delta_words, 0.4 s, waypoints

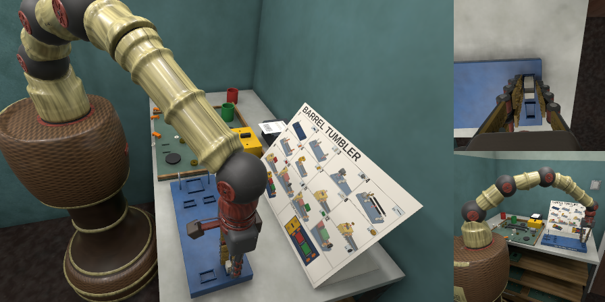R 36 546 272, 0 100 0, 30 0 -95, 24. Base. Camera 604, 3 62 78, 100 -4 0

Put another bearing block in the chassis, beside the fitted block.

R left 4 up 60 away 13 tipaway 0
